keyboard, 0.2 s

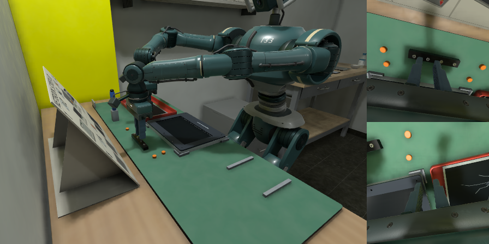R -147 314 826, 0 100 0, -54 0 84, 22. L -141 338 647, 0 100 0, -54 0 84, 22. Base. Camera 392, 1 41 91, 100 -2 0

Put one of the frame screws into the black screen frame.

L> a1
